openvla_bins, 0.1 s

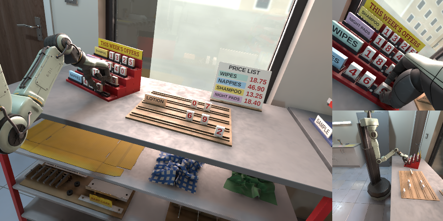R -308 -121 925, 2 77 64, 59 -52 61, 9, tips 19 36 149, 21 77 151, 8 50 87, -13 49 79. Base. Camera 1269, 14 -88 -46

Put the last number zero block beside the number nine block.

131 121 121 128 128 128 20 128 128 128 128 128 128 128 128 128 128 128 128 128 128 128
